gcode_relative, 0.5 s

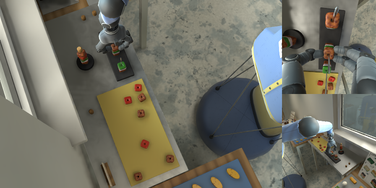R 741 -270 73, 0 -1 -100, -97 -25 0, 24, tips 0 -25 158, 15 22 160, -15 22 160. Base. Camera 717 325 1342, -4 -28 -96, -99 15 0

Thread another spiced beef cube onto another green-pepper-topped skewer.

G91 G1 X-0.1 Y0.1 Z-0.6 A0.0 B0.0 C0.0 S33.8
M100 (thumb) 0.0 -8.7 1.5
M100 (index) 0.0 8.5 1.5
M100 (middle) 0.0 7.9 1.7
